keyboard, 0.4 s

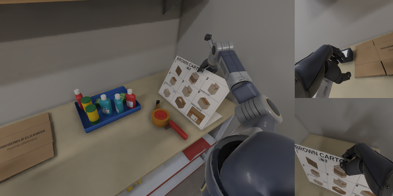R 308 394 733, -47 80 38, 81 22 54, 0, tips 17 45 122, 21 57 125, 4 55 124, -13 53 122, -27 53 109. L -721 418 70, -17 93 34, 75 34 -56, 40, tips 15 -20 124, 21 -74 125, 4 -74 125, -12 -75 122, -27 -77 109. Base. Head -33 39. Camera 646, 0 64 77, 100 0 0

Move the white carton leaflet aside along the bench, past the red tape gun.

R> d12 f6 w7 k1 j2 thumb -1 -1 0 middle 0 -2 -2 L> s1 x1
